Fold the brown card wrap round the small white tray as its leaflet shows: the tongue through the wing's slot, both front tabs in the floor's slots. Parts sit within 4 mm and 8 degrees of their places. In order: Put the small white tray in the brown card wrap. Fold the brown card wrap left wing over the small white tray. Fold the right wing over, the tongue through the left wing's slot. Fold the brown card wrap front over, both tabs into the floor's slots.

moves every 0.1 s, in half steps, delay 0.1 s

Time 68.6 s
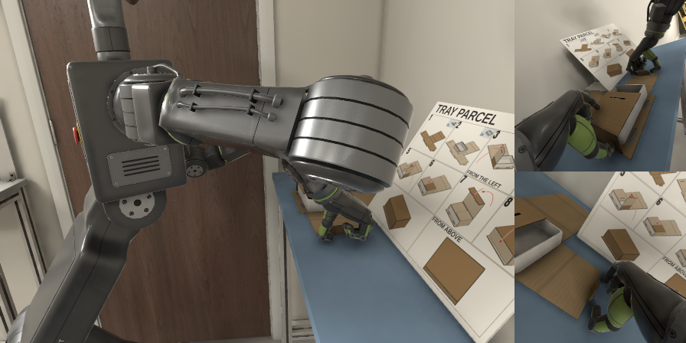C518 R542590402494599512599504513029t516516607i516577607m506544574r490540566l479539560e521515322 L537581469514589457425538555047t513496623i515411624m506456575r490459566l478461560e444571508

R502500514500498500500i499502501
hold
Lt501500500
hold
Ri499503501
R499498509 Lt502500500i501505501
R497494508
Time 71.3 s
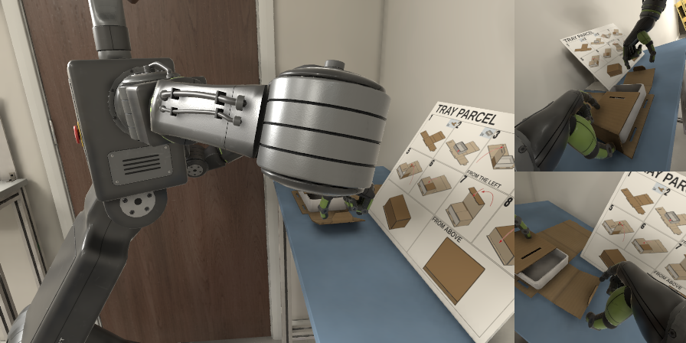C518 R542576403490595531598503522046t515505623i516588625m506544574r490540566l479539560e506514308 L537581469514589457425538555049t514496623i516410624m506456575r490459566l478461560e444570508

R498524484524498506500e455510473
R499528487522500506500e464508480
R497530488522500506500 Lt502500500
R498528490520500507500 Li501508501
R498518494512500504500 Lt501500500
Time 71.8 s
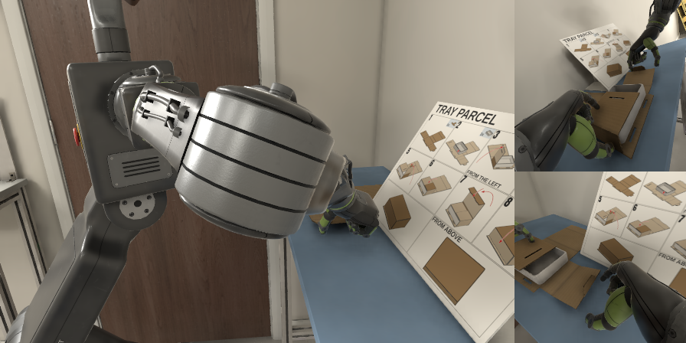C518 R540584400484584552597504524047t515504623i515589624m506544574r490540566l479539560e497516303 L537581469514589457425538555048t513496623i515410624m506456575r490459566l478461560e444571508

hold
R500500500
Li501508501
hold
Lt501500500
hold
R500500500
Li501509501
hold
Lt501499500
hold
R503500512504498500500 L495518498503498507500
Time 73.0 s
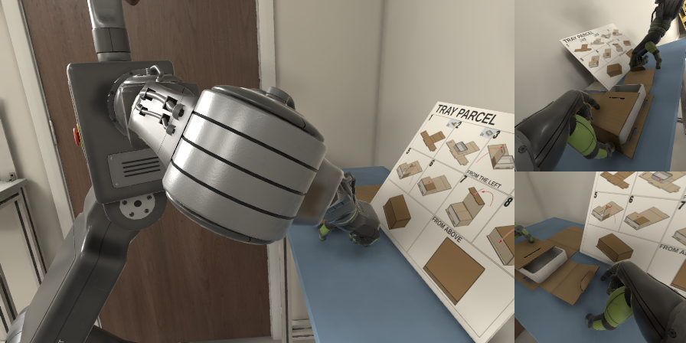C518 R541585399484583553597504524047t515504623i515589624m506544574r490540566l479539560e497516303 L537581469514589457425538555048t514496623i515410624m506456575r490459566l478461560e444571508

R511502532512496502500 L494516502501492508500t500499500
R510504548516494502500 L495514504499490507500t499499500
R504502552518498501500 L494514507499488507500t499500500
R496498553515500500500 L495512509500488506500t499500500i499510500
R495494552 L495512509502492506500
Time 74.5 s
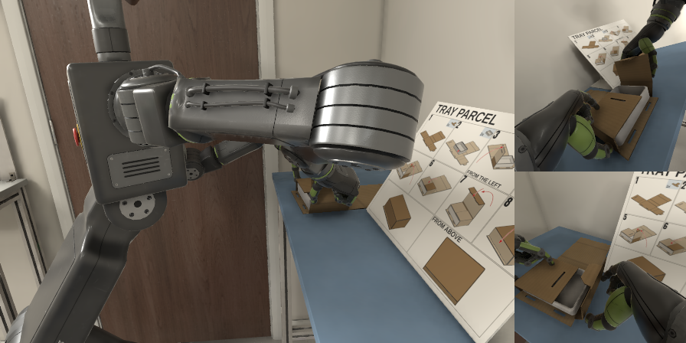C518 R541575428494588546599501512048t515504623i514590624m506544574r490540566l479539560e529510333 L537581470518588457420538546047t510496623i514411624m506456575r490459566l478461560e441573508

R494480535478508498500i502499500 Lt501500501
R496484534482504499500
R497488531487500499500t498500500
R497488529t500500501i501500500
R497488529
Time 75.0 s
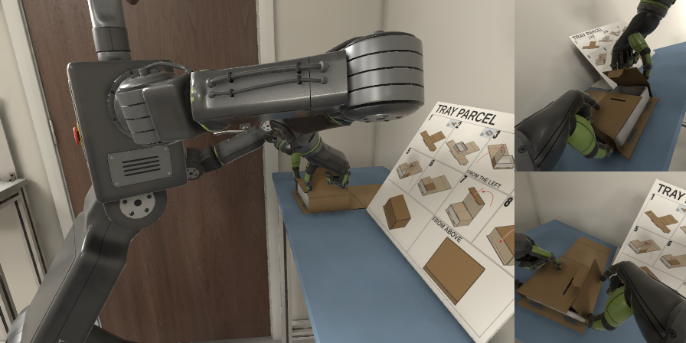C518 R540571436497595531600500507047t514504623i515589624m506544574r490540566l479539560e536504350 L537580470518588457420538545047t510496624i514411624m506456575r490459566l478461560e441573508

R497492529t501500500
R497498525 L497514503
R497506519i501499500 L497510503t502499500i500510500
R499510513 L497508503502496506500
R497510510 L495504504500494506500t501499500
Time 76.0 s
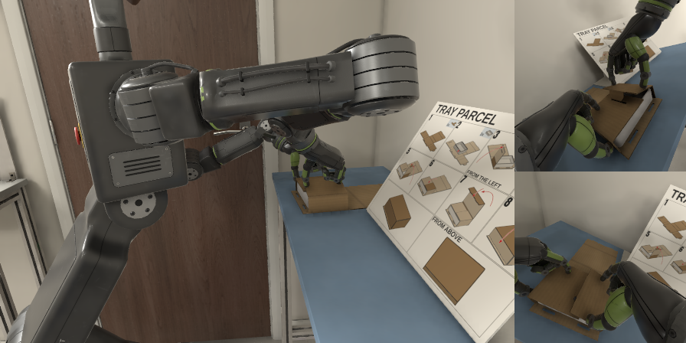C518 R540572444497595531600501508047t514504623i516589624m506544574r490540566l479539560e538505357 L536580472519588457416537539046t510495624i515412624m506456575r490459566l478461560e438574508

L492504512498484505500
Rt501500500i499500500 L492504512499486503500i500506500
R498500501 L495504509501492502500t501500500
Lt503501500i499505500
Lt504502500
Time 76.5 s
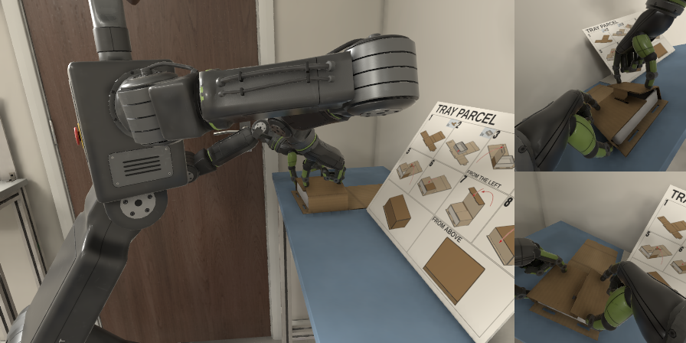C518 R539572444497595531600500508048t515504623i516589624m506544574r490540566l479539560e538505357 L536580473522588458412537530045t511494624i516413624m506456575r490459566l478461560e436576508

Rt499500500i499499500
L498502505t501501500i498504500
L497498510
L496494510501496502500
L497492508t502500500i499503500
L498492501501500502500i500502500
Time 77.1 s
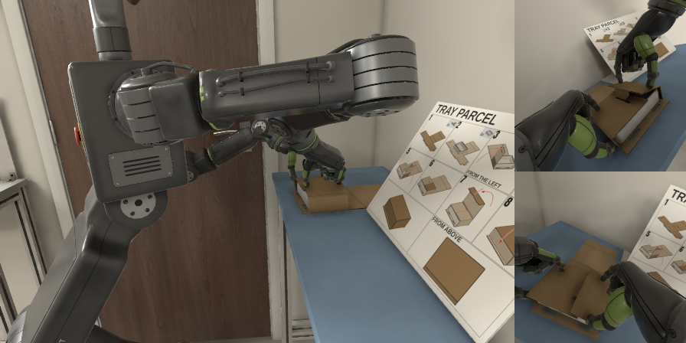C518 R540572444497595531600501508047t514504623i515589624m506544574r490540566l479539560e538505357 L535580475522588458411536529046t514496623i514414624m506456575r490459566l478461560e435575509

L500490496501504502500i500501500
Rt500501500i500500501 L500492494503506501500i501498500
L499494492503506501500i501496500
R498500501t501500500i500501500 L501494491500506500500
R501500502500498500500 L501494491500506500500t499500500
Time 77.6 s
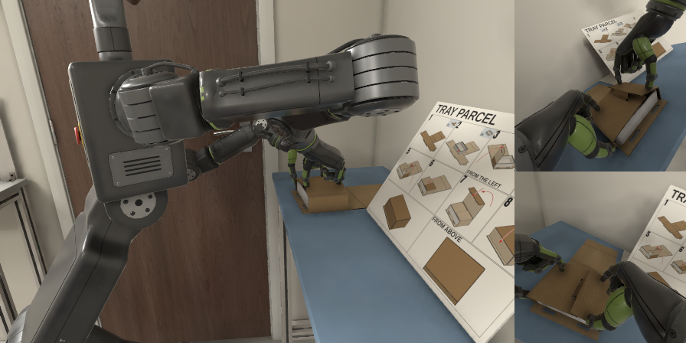C518 R539572444497595531600500508046t514505623i515589625m506544574r490540566l479539560e538505357 L536578473519589459412535533047t515496623i515413624m506456575r490459566l478461560e438574509

R503500503 L501496491502506499500i500499500
R501500504t499500500 L500496489501506497500t499499500
Rt499500500 L500498489499506498500
R497500503t500501500i501501500 L501498491500506500500
Rt501500500 L500498494t501498500
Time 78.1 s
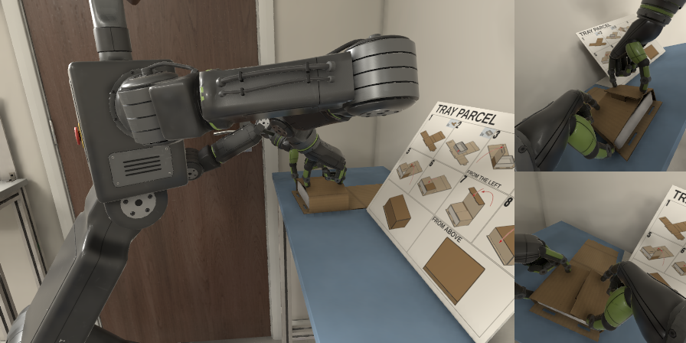C518 R540572444497595531600501508047t513504623i514589624m506544574r490540566l479539560e538505357 L536578471518589458415535539049t513497623i515411624m506456575r490459566l478461560e440573509

Rt501500500
L499498496499500498500t502497499
hold
Ri500499500 L499498498t502497499
Rt501499500 Lt503497500
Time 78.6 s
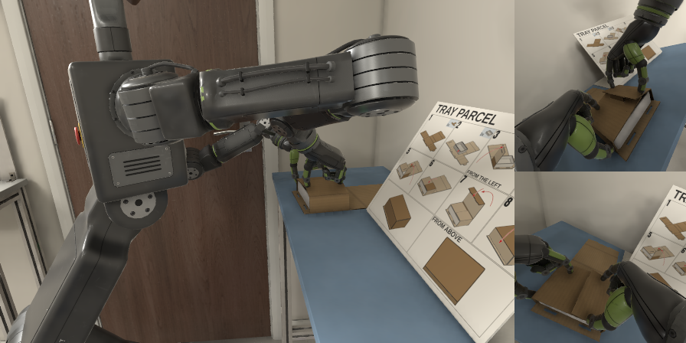C518 R540572444497595531600501508047t513505623i515590624m506544574r490540566l479539560e538505357 L536578471517589458415535540048t512496623i515411624m506456575r490459566l478461560e440573509

R497502503t502499500 L500496496499502498500t502497500
L500496494
R499504503 L500496494t501498500
R498504501 L499496496500500500500
R496504501i501498500 L496494506
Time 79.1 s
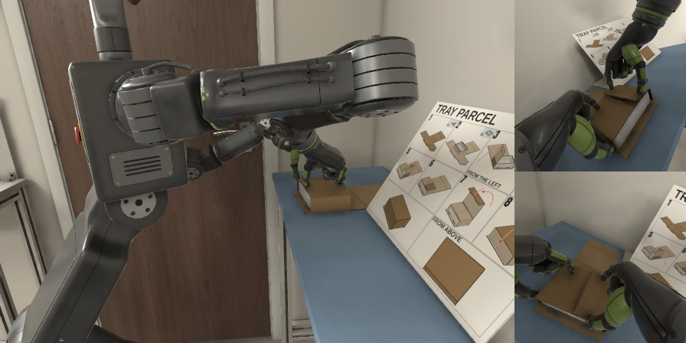C518 R540573445497595531600500508048t515504623i515590624m506544574r490540566l479539560e539505358 L536578470517589458416536541046t512495623i515411624m506456575r490459566l478461560e440573508

R496504501e501496504 L491490516500504500500t500499500
R498506501 L487488522498514505500
R496506501 L483490522497518510500t501502501
R497506503 L480492515494508511500t502502501
R497506503 L476496505491494515500
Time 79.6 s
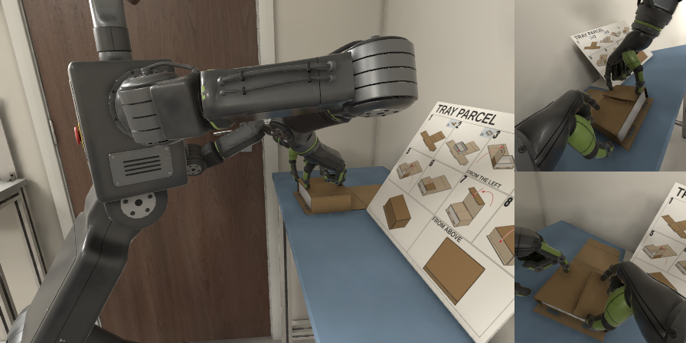C518 R540574445497595531600500508048t515504623i515590624m506544574r490540566l479539560e539505359 L534576474509589455418532548046t513495623i515411624m506456575r490459566l478461560e442570512

R497506503i500498501 L471498499487486520500
R496508501 L466500501485482528500
R496510501 L460502507481482538500
R496512501 L461502511478484541500
L477502507487492527500
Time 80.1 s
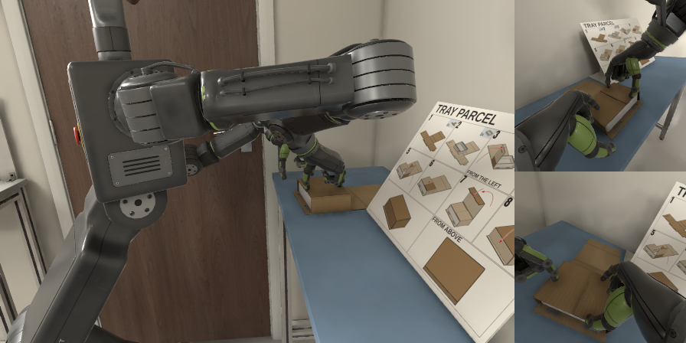C518 R540575445498595532600499508048t515504623i515589624m506544574r490540566l479539560e539506360 L524576474494582443406515532047t515496624i515411624m506456575r490459566l478461560e437571514

hold
Rt499501500 L500498500
hold
hold
R492510501
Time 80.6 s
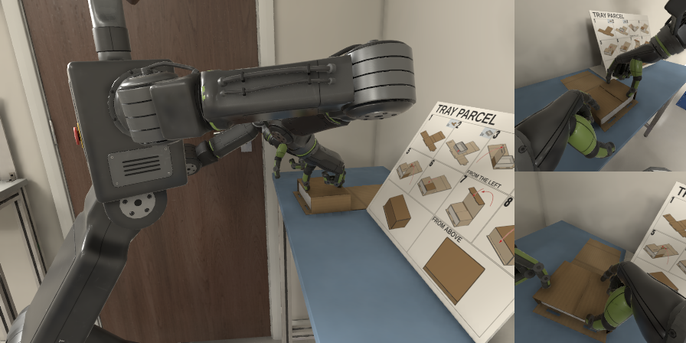C518 R540575446499595532600499508047t515504623i515589624m506544574r490540566l479539560e539506360 L522576475489579440405509529047t515496624i515411624m506456575r490459566l478461560e437571514

R487510501
R483508500t499500500
R480508499i501496500
R480508499
R483508500t499498500i501492501
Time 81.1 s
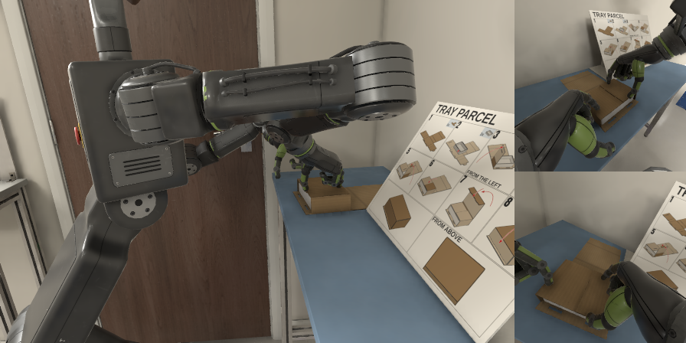C518 R538575446499595532600499508049t514505623i515595623m506544574r490540566l479539560e539507361 L523576475489579440405509529047t515496624i515411624m506456575r490459566l478461560e437571514

Rt500499500i500490501
Rt501499500i500489501
R493506499t501500500i500488501
Ri500487501
R497502497i500487501
R506484493i500487500
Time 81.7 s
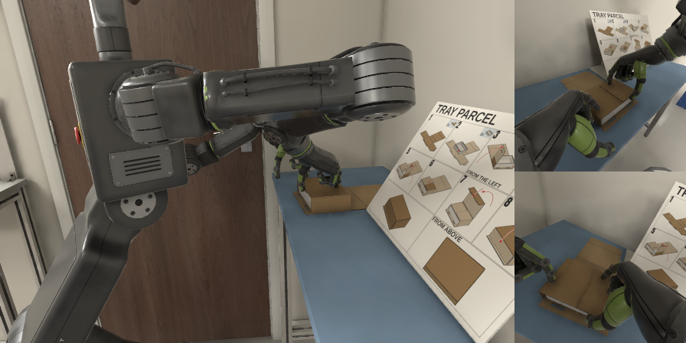C518 R537575446499595532600499508048t515504623i516590624m506544574r490540566l479539560e539507361 L522576475489579440405509529047t515496624i515411624m506456575r490459566l478461560e437571514

R526470494497498503500t500503497i499490492e494474479
R556472505495498504500t501509490i500493483e494472490
R582486517489498504500t501511484i501497485
R602498528483496507500t501511492i500502500m500500499
R614504536481496507500t499498499i500504500m500500499e507490549
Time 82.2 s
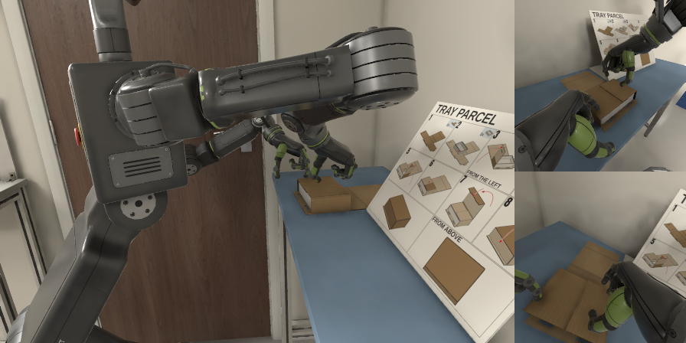C518 R552571447494597525599503510031t516514612i516576609m506544574r490540566l479539560e539502361 L522576475489579440405509529047t515496624i515411624m506456575r490459566l478461560e437571514

R608506538483498505500t499500500i500500498e507494566
R599504542483498500500t500508497i502489492m500500498r500500498l500500498e506504573
R595510548483498500500t502521493i503481492m500500497r500500497l501500497e503514594
R591516554483500500500t501500497i500501499m500500501r499500500l501500500
R580522554487500499500t500493498r500500501l500500502
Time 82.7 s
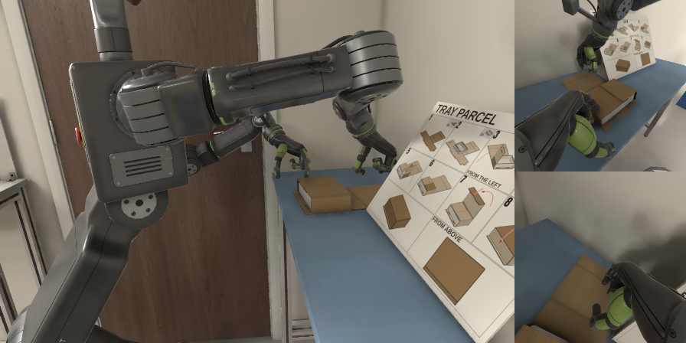C518 R581574459489599509599510511013t516527608i518566605m506544572r490540564l479539557e540503383 L522576475489579440405509529047t515496624i515411624m506456575r490459566l478461560e437571514

R570524550488500498500i498512503m500500502r500500502l500500502
R557526540490500497500m500500501
R540528529493502499500
R521526515
R509526505
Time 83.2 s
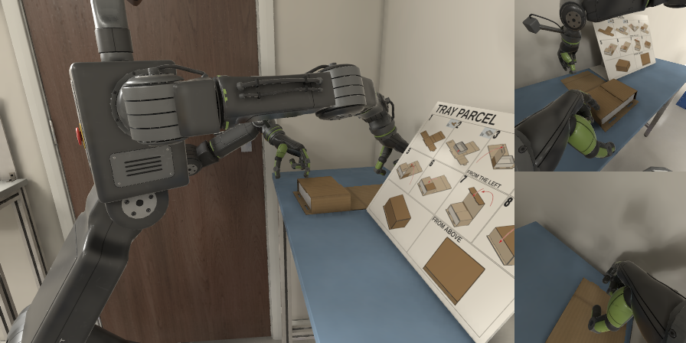C518 R597581470488599500599511510029t516516607i516577608m506544574r490540566l479539559e534515405 L522576475489579440405509529047t515496624i515411624m506456575r490459566l478461560e437571514

R502524499499500498500
R499522498
R497516499
R497506499
hold
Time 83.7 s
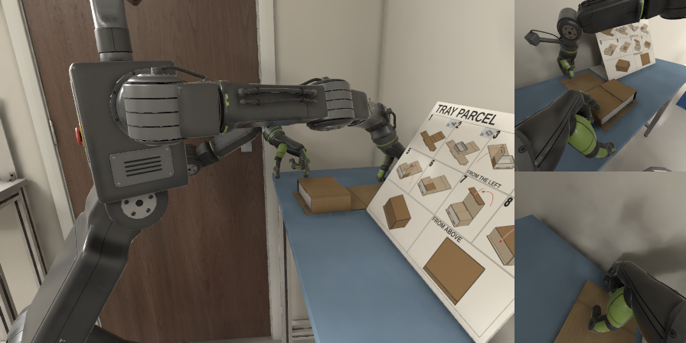C518 R598587470489599499599511510029t516516607i516577608m506544574r490540566l479539559e533519407 L522576475489579440405509529047t515496624i515411624m506456575r490459566l478461560e437571514

hold
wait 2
R496496495
R495496493
hold
hold
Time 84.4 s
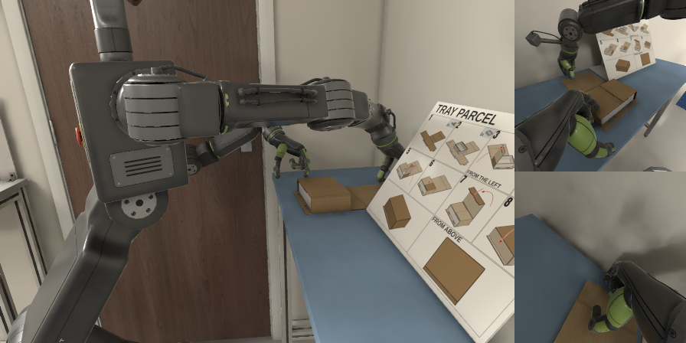C518 R598587469489599499599511510029t516516607i516577608m506544574r490540566l479539559e534518406 L522576475489579440405509529047t515496624i515411624m506456575r490459566l478461560e437571514

R497496499
hold
R497500497 L499502498500498500500
R498502494 L500508496502498499500
R498504494 L500510496502498499500
R498506494 L499508496
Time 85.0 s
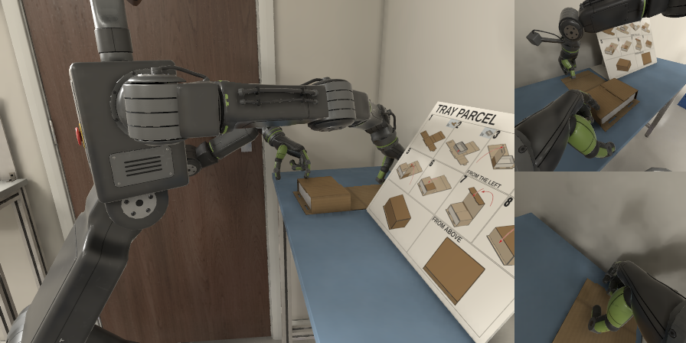C518 R598588469489599499599511510029t516516607i516577608m506544574r490540566l479539559e534519406 L523577475490579440404510528047t515496624i515412624m506456575r490459566l478461560e436572514

R499508496 L498510494i500499500
R499508496 L498512490
R499508498 L500514489
R499506498 L498518490i499499500
R497504497 L496520491
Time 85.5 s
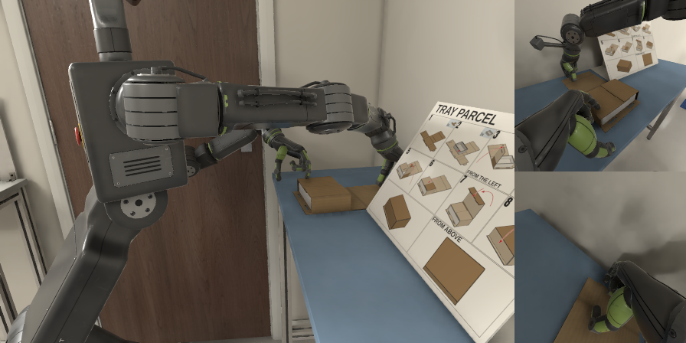C518 R598590469489599499599511510029t516516607i516577607m506544574r490540566l479539559e533520407 L523578474492579439404512527047t515496624i516411624m506456575r490459566l478461560e436572513

R497504497 L497524493i498498500
L497526493
Li497499500
Li496499500
hold
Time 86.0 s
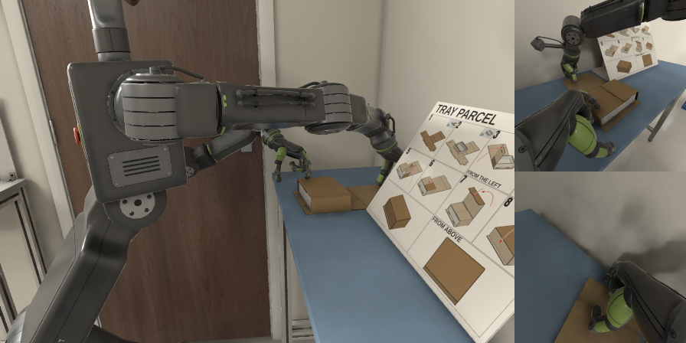C518 R598590469490599499599510510029t516516607i516577607m506544574r490540566l479539559e533520407 L523578474494579439405514527047t515496624i517411624m506456575r490459566l478461560e435573513

Li495500501
R497502497
R492500497 Li495500501
R488500496501500502500i500500501 Li495499500
R488498496e505486491 Li494499500
R491498495
hold
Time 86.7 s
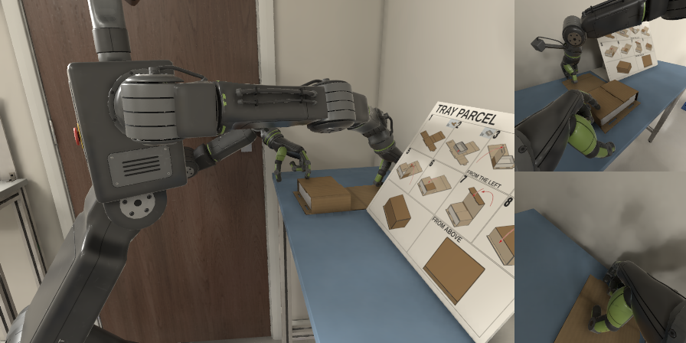C518 R595589469490599500599510510031t516516607i516581608m506544574r490540566l479539559e534518405 L523578474494579439405514527047t515496624i516412624m506456575r490459566l478461560e435573513

Ri500496500
Ri500495500
Ri500494499 Li494498499
R497502497
R495502498i500493499
R492502497i501493499
Ri501492498
Ri501491498 Li494497500
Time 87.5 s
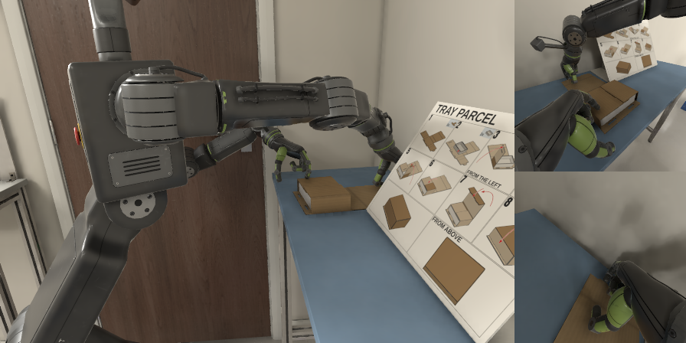C518 R595589469490599500599510510031t516516607i516581609m506544574r490540566l479539559e535517404 L523578474494579439405514527047t515496624i515412624m506456575r490459566l478461560e435573513

hold
Ri501490497
R493500499i501489497
R490496497i501488497
R488490498 Li494496499
R487488499i502487496
R487480501 L496526495i494495499
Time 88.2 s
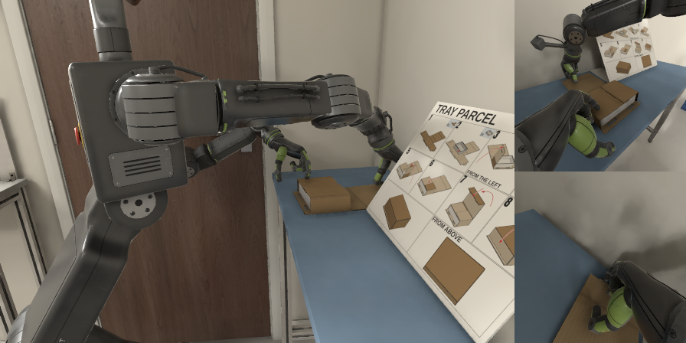C518 R595588468490599500599510510031t516516607i515581608m506544574r490540566l479539559e535516402 L523578473494579439405514528047t515496624i515412624m506456575r490459566l478461560e435573513

R486470502i502486496
R482460503i502485496
R479456502i502485496 Li494494500
R472448500i502484495
R463442500
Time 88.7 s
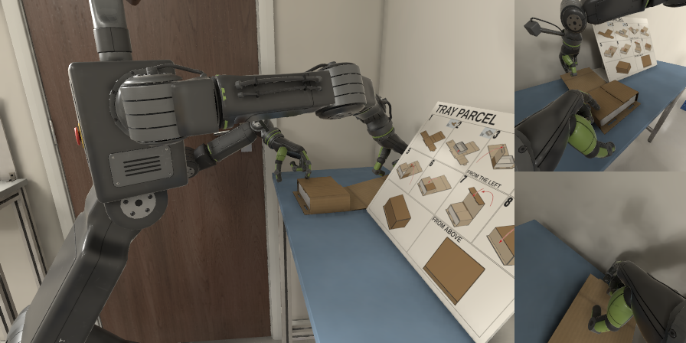C518 R593576468490600500599510510031t516516607i516580608m506544574r490540566l479539559e537509399 L523578473494579439405514528047t515496624i515412624m506456575r490459566l478461560e435573513

R454440499i502484495e502452478
R445444498 Li494493499
R439448499i502487497
R433454499i501490499
R429462496i500494502
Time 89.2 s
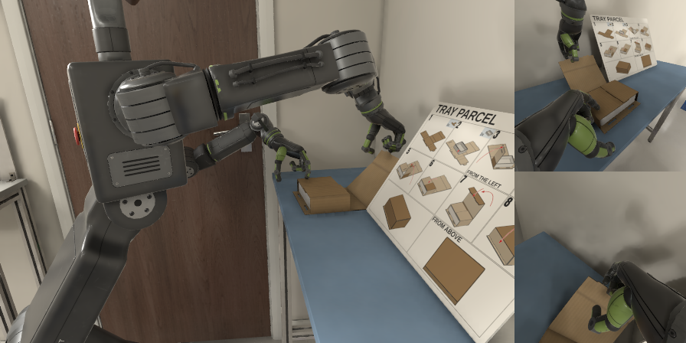C518 R582560467490600500599509509025t516516607i518569603m506544574r490540566l479539559e537496391 L523578473494579439405514527047t515496624i515411624m506456575r490459566l478461560e435573513

R429468494i499499503
R454464493i498509504e494466485 Li495501499
R484468498i498511503 Li495503499
R527488502i498510502 Li495504500
R569514507i499505500 Lt499500499i495506500
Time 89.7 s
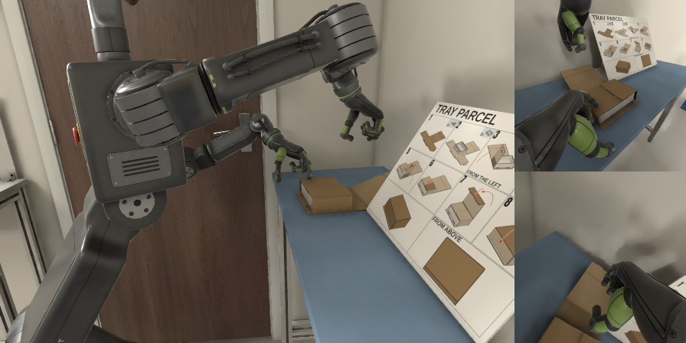C518 R573552466489599500599511510028t516516607i516575608m506544574r490540566l479539559e536491389 L523578473494579439405514528051t515496624i514404623m506456575r490459566l478461560e435573512

R585540509 Li496507501
R580556507 Li496508501
R565564506 Li496509501
R551564503 Li496509500
R533546502 Li496510500
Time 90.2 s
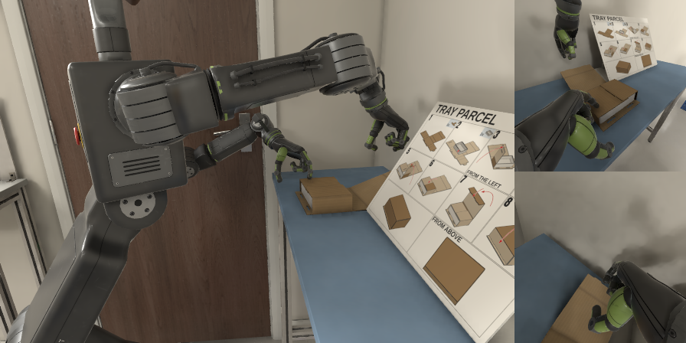C518 R592566468488599499599512510029t516516607i516577607m506544574r490540566l479539559e536504399 L523578473494579439405514528049t514495623i515406624m506456575r490459566l478461560e435573512

R513520501 Li496511500
Li496511501
Lt501500501i497512501
R499498498 Li497513501
Lt501500500i497514501
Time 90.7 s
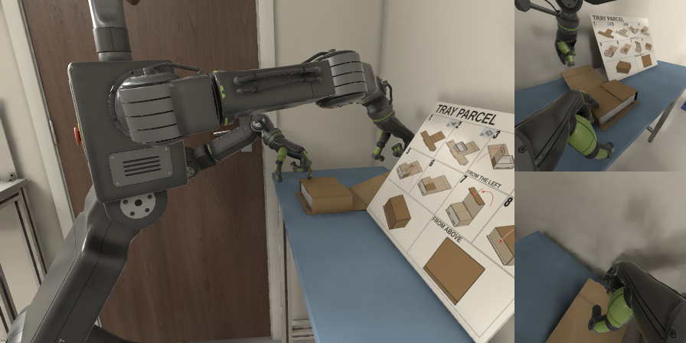C518 R594569468489599500599511510029t516516607i516577607m506544574r490540566l479539559e536506400 L524578473494579439405514527050t514496624i515407624m506456575r490459566l478461560e435573512

hold
R501500502 Li497515501
Li497515500
R500500500 Li497516500
hold
Li497517500
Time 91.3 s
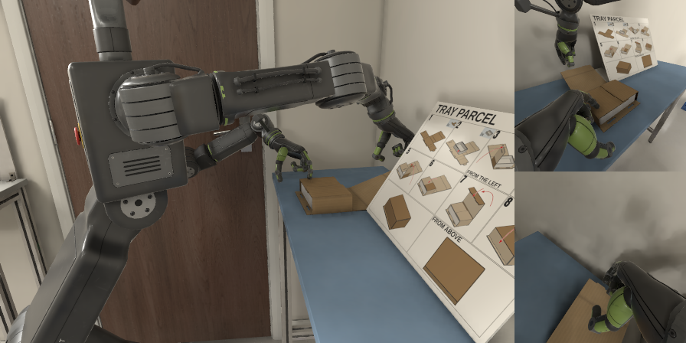C518 R594569469489599500599511510029t516516607i516577607m506544574r490540566l479539559e536507400 L524578473494579439405514527049t515495623i515408624m506456575r490459566l478461560e435573512

R503508497 Li498517500
R522550491500504500500e494532517 Li498518499
R532584487500506500500e490554528
R509564490e497536508 Li498519499
R478516494t501506499i501495500e509498484
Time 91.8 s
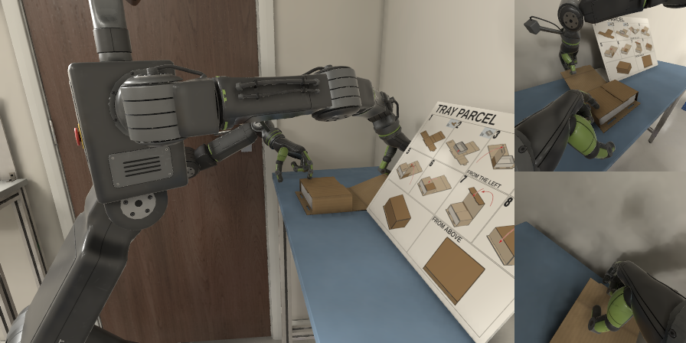C518 R598582467488599500599512507029t516516607i516577607m506544574r490540566l479539559e535514403 L524578473494579439405514527048t515495623i515409623m506456575r490459566l478461560e435573512

R471474497500500500500 Li498519500
R473450498500500504500i501495500
R471440497499500507500i500499500
R465436499499500509500t500501500
R458438497499500507500t500501500i500500499 Li499520500
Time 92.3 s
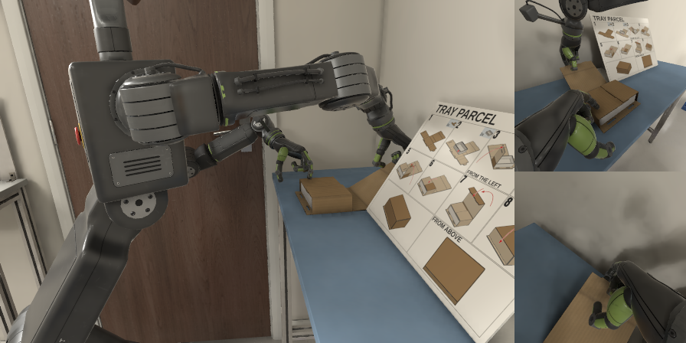C518 R589569466484599500598516507022t517523606i516576608m506543574r490540566l479539559e537505397 L524578473494579439405514527048t515495623i514409624m506456575r490459566l478461560e435573512

R452444498500500506500t499499500i500496499e501460480
R449452497499500509500t500506498i501488496m500500498r500500498l500500498
R451460496499500509500t501514495i503480492m500500497r500500497 Li499521499
R462476498t502519493i504477489m500500497r500500497l501500497
R476488499t502514496i503484492m500500497r500500497l501501497
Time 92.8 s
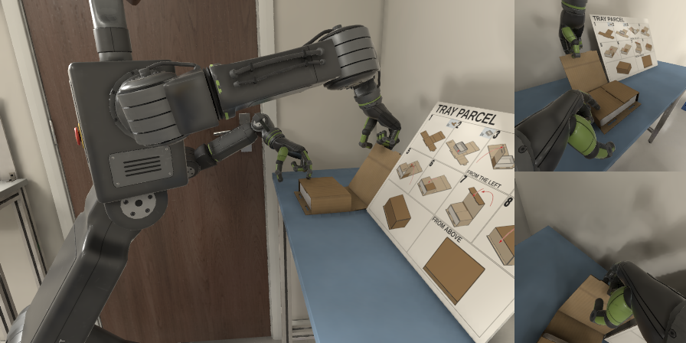C518 R578558465479598500598521507003t517534602i518562604m506543570r490540563l479539557e537497391 L524578473494579439405514527046t515495623i515414624m506456575r490459566l478461560e435573512

R483494500t502512497i502487495m500500497r500500497
R489494500t501508499i501491499m500500497r500500497l500500498 Li498513500
R494496500m500500497r500500497l500500498 Li498511500
R498498501t502509495i502489495m500500497l500500498 Li497508500
R503500501t502509493i502489493r500501497l500501498 Li497507500
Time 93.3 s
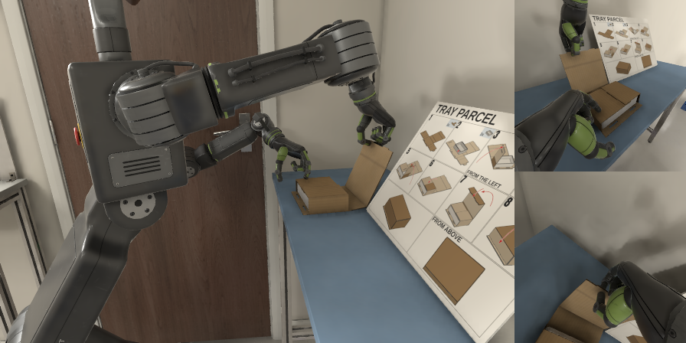C518 R576557465479598500598521507000t518540603i519556604m506543565r490540559l479540554e537496391 L524577473494579439405514528044t515496623i516418624m506456575r490459566l478461560e436573513

R507502501t502515491i503483491m500501498l500501498 Li497505500
Li496504500
Rt502516491r499501499l500501499 Li496503500
Rt502518489i503482489m500501499l500501499 Li496501500
Rt503519488i504482488 Li496500500
